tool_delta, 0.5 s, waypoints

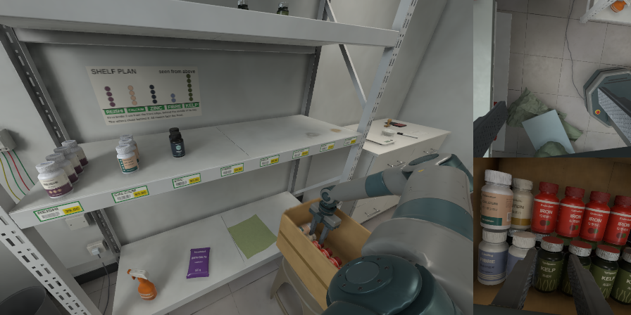R 391 739 571, -6 100 -3, 44 0 -90, 45. L -711 2 -101, 0 100 0, 76 0 64, 128. Base. Head -40 28. Camera 1107, 0 46 89, 100 0 0

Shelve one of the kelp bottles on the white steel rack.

R504500593500491502500 L500500500500500500500 B500500500
